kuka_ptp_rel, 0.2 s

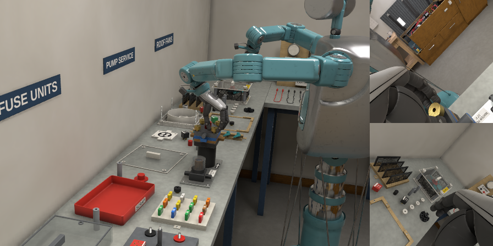R joints 111 62 -99 123 70 -115 129, 427 -361 270, 0 0 -100, 26 -97 0, 96, tips 15 -12 123, 24 105 124, 6 106 125. L joints 100 32 -108 74 120 -106 -143, 451 242 177, 0 0 -100, 100 -7 0, 20, tips 15 -29 125, 24 -63 126, 6 -63 126. Torso joints 326. Base. Camera 166 1733 699, 25 -92 -32, -96 -27 4

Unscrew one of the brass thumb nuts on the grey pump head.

R: PTP_REL {A1 -0.04, A2 0.02, A3 -0.02, A4 0.06, A5 -0.02, A6 0.01, A7 0.06}
L: PTP_REL {A1 -0.10, A2 0.84, A3 -0.13, A4 -0.39, A5 1.86, A6 1.49, A7 3.31}
L: GRIP(2.4)
L: SET_thumb({thumb_x 1.0, thumb_y -10.1, thumb_z -3.6})
L: SET_index({index_x -0.4, index_y 4.8, index_z -1.5})
L: SET_middle({middle_x 0.0, middle_y 3.5, middle_z -2.7})
